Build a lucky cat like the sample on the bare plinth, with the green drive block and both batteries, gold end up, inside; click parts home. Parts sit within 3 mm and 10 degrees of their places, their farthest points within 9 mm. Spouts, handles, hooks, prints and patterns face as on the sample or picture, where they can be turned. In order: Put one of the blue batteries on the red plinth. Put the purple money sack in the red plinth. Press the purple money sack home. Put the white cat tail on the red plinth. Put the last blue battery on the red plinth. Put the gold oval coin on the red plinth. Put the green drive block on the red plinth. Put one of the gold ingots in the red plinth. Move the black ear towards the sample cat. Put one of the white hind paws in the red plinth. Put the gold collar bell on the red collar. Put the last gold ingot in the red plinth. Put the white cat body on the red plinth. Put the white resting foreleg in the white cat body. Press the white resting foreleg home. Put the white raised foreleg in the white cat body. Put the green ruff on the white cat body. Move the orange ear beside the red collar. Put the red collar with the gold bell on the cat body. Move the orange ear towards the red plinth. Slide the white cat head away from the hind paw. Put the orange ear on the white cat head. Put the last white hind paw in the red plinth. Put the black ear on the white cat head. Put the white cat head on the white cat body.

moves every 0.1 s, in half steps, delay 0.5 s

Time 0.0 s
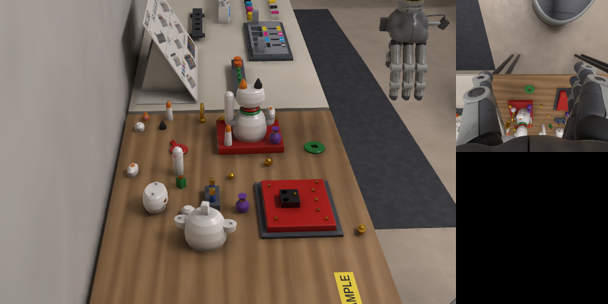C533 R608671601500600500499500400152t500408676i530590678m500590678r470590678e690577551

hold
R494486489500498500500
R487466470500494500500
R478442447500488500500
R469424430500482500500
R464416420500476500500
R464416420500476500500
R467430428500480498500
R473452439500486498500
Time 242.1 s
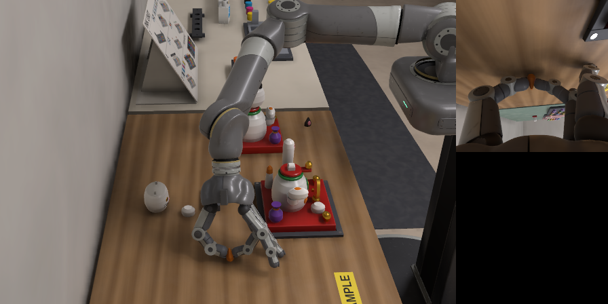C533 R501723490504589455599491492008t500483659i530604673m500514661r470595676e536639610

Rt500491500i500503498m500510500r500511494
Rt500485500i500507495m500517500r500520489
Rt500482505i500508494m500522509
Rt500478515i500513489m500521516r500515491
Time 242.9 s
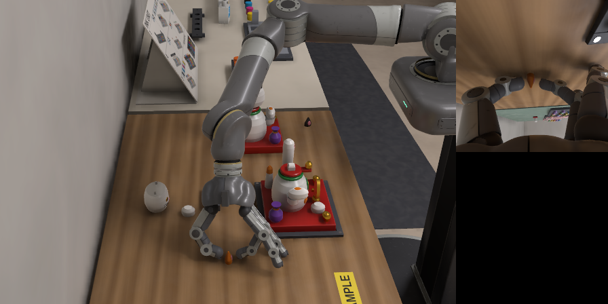C533 R501724491502589455599494491032t500471659i530614666m500527661r470608669e536639610

Rm500508501
Rt500484500i500501499r500501499
Rt500481500i500500499m500501500
Rt500495501m500497500
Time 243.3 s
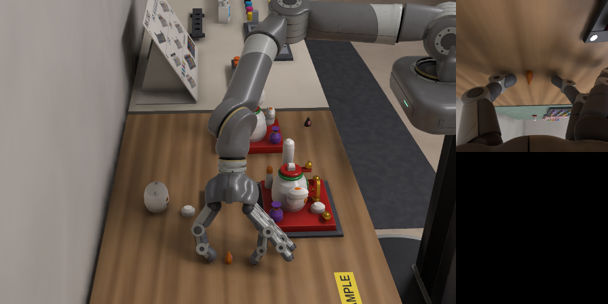C533 R502722490498589455600498492073t500456672i530627655m500552677r470622659e536637611

Rt500502502m500493500r500499501
Rt500511501i500499501m500483499r500493505
Rt500517500i500497503m500473498r500493506
Rt500518500i500494505m500472498r500492506
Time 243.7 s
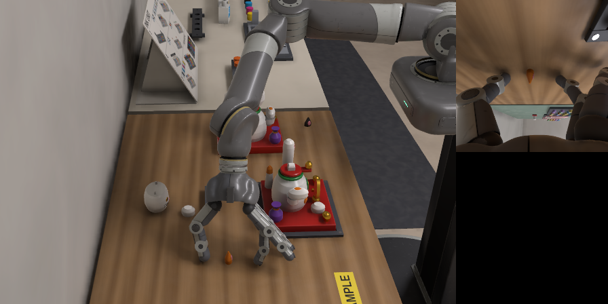C533 R501722490497589454600499492094t500443675i530625657m500560678r470624657e537637611

Rt500514500i500492506m500484499r500492506
Rt500508501i500492506m500500501r500492506
R510524501t500504501i500493505m500510502r500492505
R508512501t500502500m500513502r500492505
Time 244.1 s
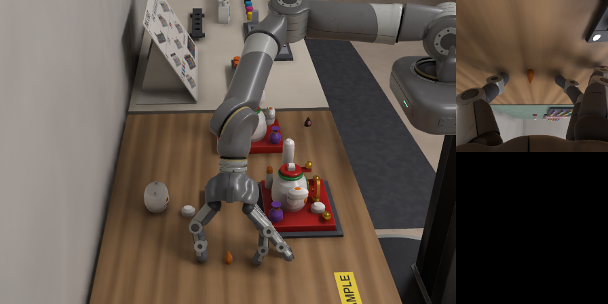C533 R501722490497589454600500492090t500442675i530619662m500555677r470621660e537637611

R508496501t500501500i500496503m500514501r500492505
R501476504501502492500t500501500i500499500m500511501
R490452512501506496500t500498500i500510492m500510500r500516489e503476510
R472446532507524495500t500496500m500508500r500516489e506458513
